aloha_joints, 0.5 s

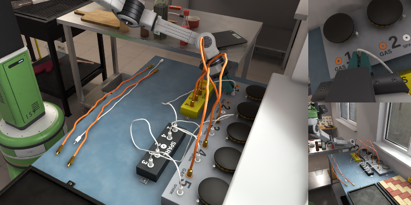R joints -55 52 68 39 -76 -38 43, 985 268 61, 64 -9 -76, -17 -99 -2, 11. Torso joints 592. Base. Camera 1152 -726 721, -37 70 -61, 88 48 1
[-0.952, 0.903, 1.184, 0.678, -1.329, -0.669, 0.749, 0.11, 0.592, 0.000, 0.000, 0.000]

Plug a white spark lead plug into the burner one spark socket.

[-0.939, 0.925, 1.179, 0.660, -1.330, -0.721, 0.735, 0.00, 0.591, 0.000, 0.000, 0.000]
